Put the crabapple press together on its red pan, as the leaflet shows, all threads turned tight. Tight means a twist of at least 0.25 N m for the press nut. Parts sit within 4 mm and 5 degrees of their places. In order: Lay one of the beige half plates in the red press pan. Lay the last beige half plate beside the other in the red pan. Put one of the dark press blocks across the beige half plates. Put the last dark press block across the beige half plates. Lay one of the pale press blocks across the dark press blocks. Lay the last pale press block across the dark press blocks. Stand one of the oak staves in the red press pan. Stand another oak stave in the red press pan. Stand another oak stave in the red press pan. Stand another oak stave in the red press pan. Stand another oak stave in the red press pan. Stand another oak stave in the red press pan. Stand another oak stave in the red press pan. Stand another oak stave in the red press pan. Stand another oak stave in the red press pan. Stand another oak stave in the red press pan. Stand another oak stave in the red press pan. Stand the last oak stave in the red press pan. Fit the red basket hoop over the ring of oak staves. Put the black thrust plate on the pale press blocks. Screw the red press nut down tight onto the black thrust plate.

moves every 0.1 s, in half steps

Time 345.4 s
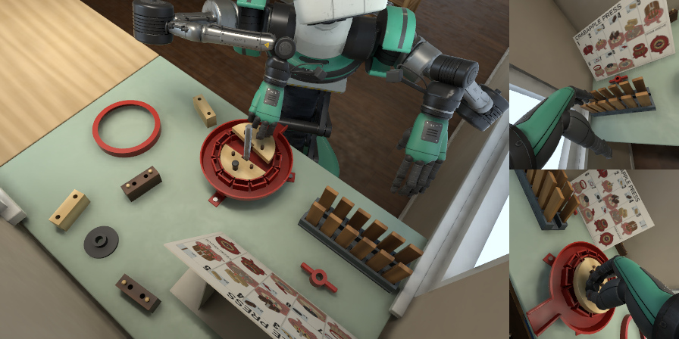C560 R518692387482598503483500401006t515535624i524554625m506559625r490543556l478541551e447645433 L591665345500600501525499597096t515512623i521394624m504394625r487393622l472396602e657669395

hold
hold
hold
R497502495496492498500
R491506489493484497500
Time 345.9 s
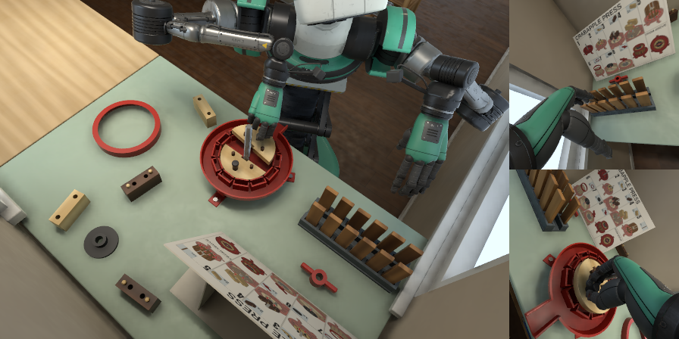C560 R517692387483599501485499401006t516535624i524554625m506559625r490543556l478541551e446646434 L591665345500600501525499597096t515512623i521394624m504394625r487393622l472396602e657669395

R488506489493484497500
R489504490493488497500
R494508494
R499512498
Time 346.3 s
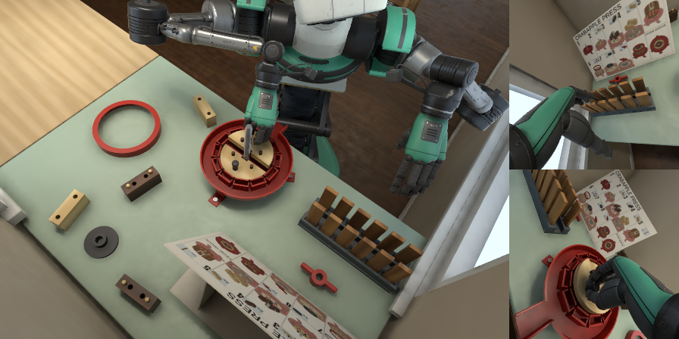C560 R515694384485599496494495400006t516535624i524554625m506559625r490543556l478541551e442650439 L591665345500600501525499597096t515512623i521394624m504394625r487393622l472396602e657669395

R503514501
R504514502
R502512503
R501512502
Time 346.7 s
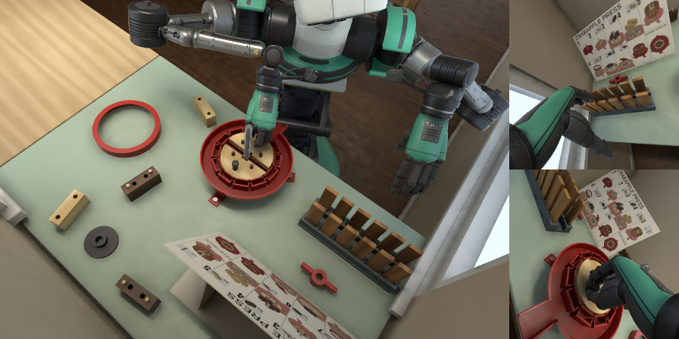C560 R516697385485599496494495400006t516535624i524554625m506559625r490543556l478541551e442651438 L591665345500600501525499597096t515512623i521394624m504394625r487393622l472396602e657669395

R501512502
R501512502
R500510500
R498510501
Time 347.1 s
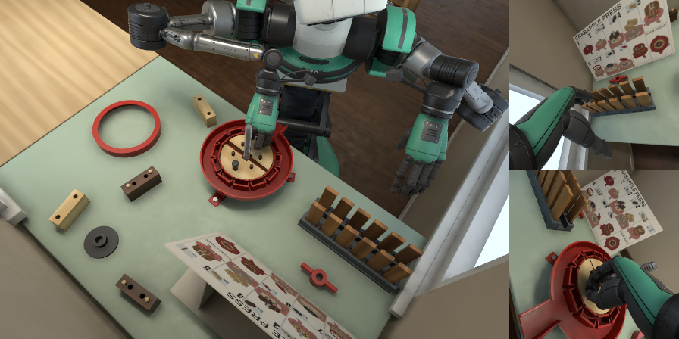C560 R516700385485599496494495400006t516535624i524554625m506559625r490543556l478541551e442652437 L591665345500600501525499597096t515512623i521394624m504394625r487393622l472396602e657669395

R497506499
R499502498
R500500500
Rt500513496
hold
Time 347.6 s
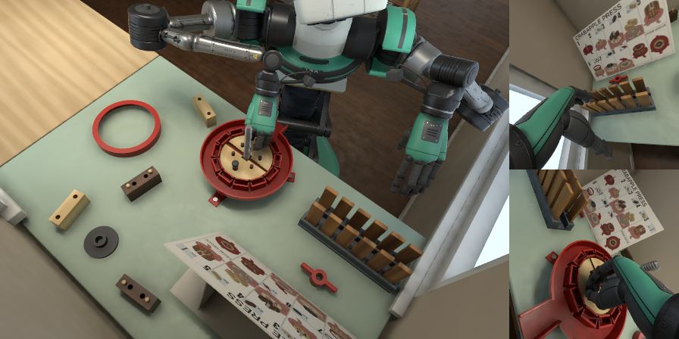C560 R516701385485599496494495400006t516535624i524554625m506559625r490543556l478541551e442653437 L591665345500600501525499597096t515512623i521394624m504394625r487393622l472396602e657669395

hold
Rt500506498i499497499m500495498
R500500500t501500500i500501500m500499500
Rt500499500m500501500
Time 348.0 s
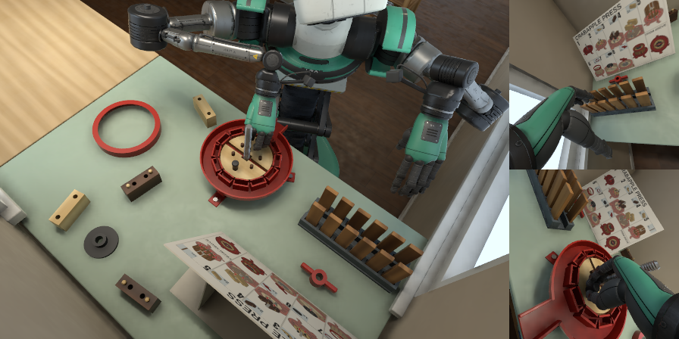C560 R516701385485599495494495400008t515534624i525555625m506560626r490543556l478541551e442653437 L591665345500600501525499597096t515512623i521394624m504394625r487393622l472396602e657669395

Rt500499500i500502500m500502500
Rt500498500i500502500m500502500
Rt500498500i500503500m500503500
R500500500t500495500i500509500m500505500r500498503l500500502
Rt500496500m500503500r500497504l500499503
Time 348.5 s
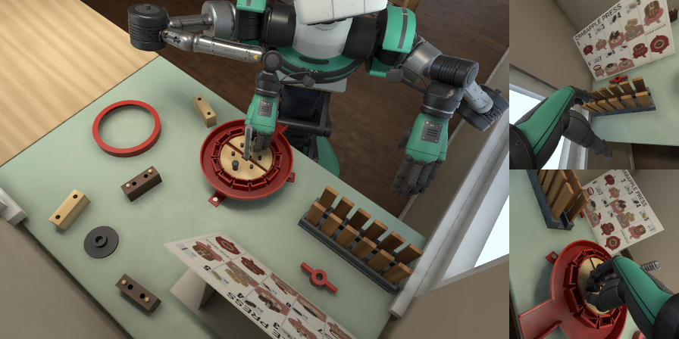C560 R516701385485599496494495400019t515530624i525562625m506565626r490542558l478541552e442653437 L591665345500600501525499597096t515512623i521394624m504394625r487393622l472396602e657669395

Ri499505500r500498506l501498506
hold
R500488500l500500503e499488506
R500468500r500500502l500500502
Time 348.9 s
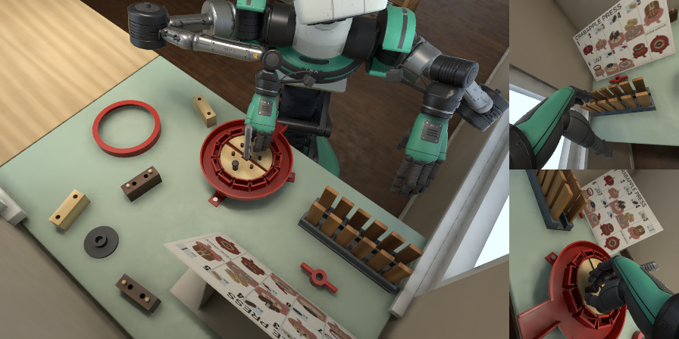C560 R516699384485599495494494400022t515528624i524565625m506565626r490540563l479540557e442652438 L591665345500600501525499597096t515512623i521394624m504394625r487393622l472396602e657669395

R498438501502498499500t500495500i500505500m500505499r500500502l500500502
R498408501502492499500t500490500i500511500m500511499r500500502
R496388498501488497500t500488500i500513500m500512500r500500502
R492380491501484497500e501470523
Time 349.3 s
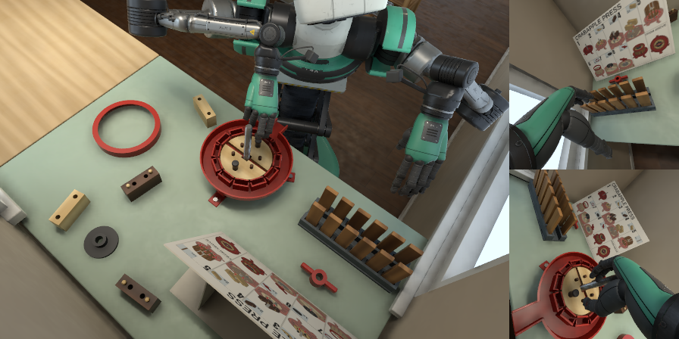C560 R515678384487599495501495400044t515518624i524577625m506577625r490540565l478539559e442647441 L591665345500600501525499597096t515512623i521394624m504394625r487393622l472396602e657669396

R478384476502480496500e500478522
R459400455502478496500i500501500e496492517
R438426433502478496500
R422454419502478496500
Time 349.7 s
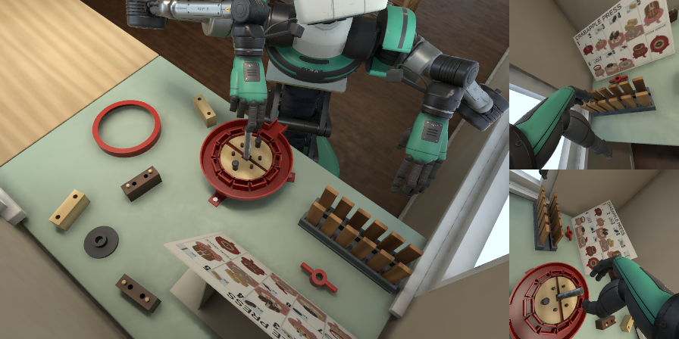C560 R505659373490599495517497401048t515515624i524579625m506578625r490540566l479539559e441645445 L591665345500600501525499597096t515512623i521394624m504394625r487393622l472396602e657669396

R411484417502476496500
R402506425502476496500
R396526438502476496500
R393542455502474496500
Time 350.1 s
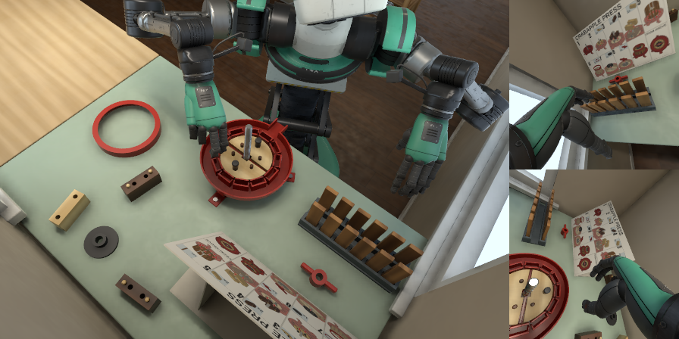C560 R483662358495600497534499406048t515515624i524579625m506578625r490540566l479539559e438652445 L591665345500600501525499597096t515512623i521394624m504394625r487393622l472396602e657669395

R392556472502474496500e481536526
R395566484501476497500e482532531
R399570494501476497500e485532529
R399574498503476498500e489528519
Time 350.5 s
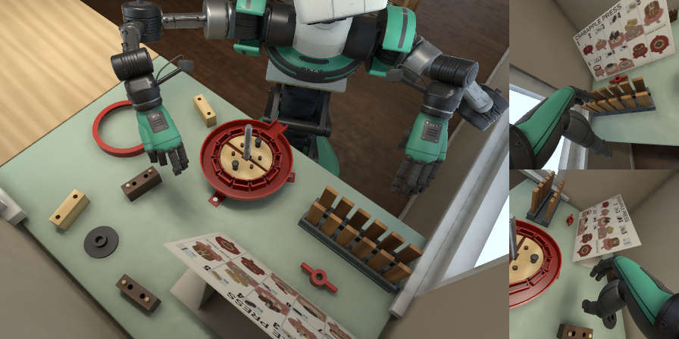C560 R461676354498600498551499414048t515515624i524579625m506578625r490540566l479539559e435659451 L591665345500600501525499597096t515512623i521394624m504394625r487393622l472396602e658669396

R400574500503478498500
R402576499503480498500
R402572499502482499500
R407570500502484499500
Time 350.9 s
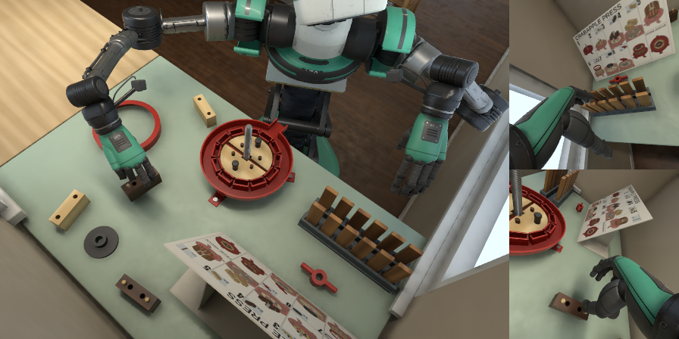C560 R439693354500600500563499422048t515515624i524579625m506578625r490540566l479539559e434665451 L591665345500600501525499597096t515512623i521394624m504394625r487393622l472396602e657670395

R429560500503488501500
R460544500501494502500
R483526499
R496514500
